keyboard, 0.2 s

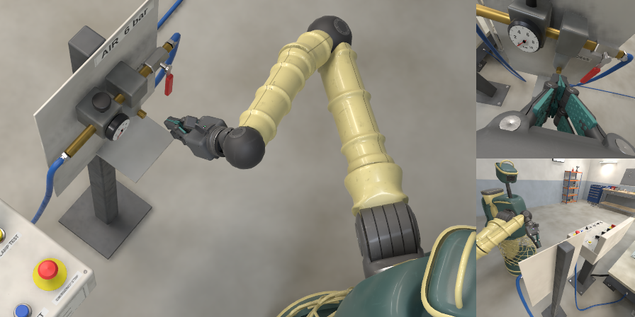R 49 1577 736, -59 66 47, 62 0 79, 0. Camera 2576, 11 91 39, 99 -12 0

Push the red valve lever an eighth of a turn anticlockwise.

> d16 f14 w30 k2 l2
